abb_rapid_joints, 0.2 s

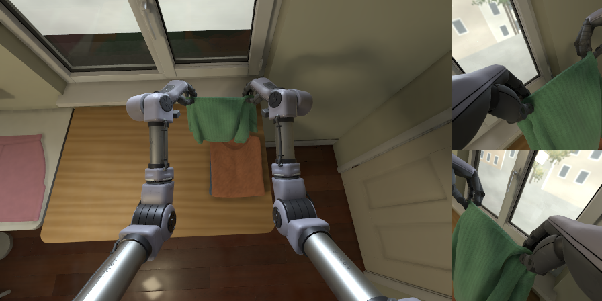R joints 30 -7 81 27 -63 -21, 671 -103 410, 19 35 -92, 87 37 32, 1, tips 17 44 122, 22 60 126, 5 60 126, -12 58 120, -29 53 109. L joints 30 -7 81 25 -63 -17, 672 109 410, 18 -36 -92, -90 32 -30, 1, tips 16 -44 123, 22 -60 126, 5 -60 127, -12 -57 120, -29 -51 109. Torso joints 798. Base. Camera 216 -2 1045, 36 -1 -93, -4 -100 0
T_ROB_R: MoveAbsJ [30.3,-7.0,80.7,27.0,-63.5,-21.2], vmax, fine, tool0;
T_ROB_R: g_MoveTo 0.5;
T_ROB_R: Set_thumb [16.5,44.3,121.7];
T_ROB_R: Set_index [21.5,59.8,126.3];
T_ROB_R: Set_middle [5.0,59.9,125.6];
T_ROB_R: Set_ring [-11.8,58.1,120.3];
T_ROB_R: Set_little [-29.3,52.9,109.3];
T_ROB_L: MoveAbsJ [30.1,-6.9,81.0,24.7,-63.2,-16.9], vmax, fine, tool0;
T_ROB_L: g_MoveTo 1.3;
T_ROB_L: Set_thumb [15.9,-43.7,122.7];
T_ROB_L: Set_index [21.5,-59.8,126.4];
T_ROB_L: Set_middle [5.0,-60.0,126.6];
T_ROB_L: Set_ring [-11.6,-56.7,120.3];
T_ROB_L: Set_little [-29.0,-51.3,108.9];
Set_torso [798.3];
Set_base [0.0,0.0,0.0];

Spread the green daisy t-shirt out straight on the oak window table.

T_ROB_R: MoveAbsJ [30.3,-7.1,80.7,26.9,-63.5,-21.1], vmax, fine, tool0;
T_ROB_R: g_MoveTo 0.0;
T_ROB_R: Set_thumb [19.4,69.4,108.3];
T_ROB_R: Set_index [19.5,37.8,117.1];
T_ROB_R: Set_middle [5.0,49.5,121.3];
T_ROB_R: Set_ring [-11.9,56.9,119.8];
T_ROB_R: Set_little [-29.5,52.8,109.3];
T_ROB_L: MoveAbsJ [30.1,-6.8,81.0,24.9,-63.3,-16.9], vmax, fine, tool0;
T_ROB_L: g_MoveTo 0.0;
T_ROB_L: Set_thumb [19.9,-72.0,107.6];
T_ROB_L: Set_index [19.5,-37.7,117.1];
T_ROB_L: Set_middle [5.0,-46.6,120.1];
T_ROB_L: Set_ring [-11.8,-55.3,119.8];
T_ROB_L: Set_little [-29.1,-51.2,108.9];
Set_base [15.3,47.1,0.0];
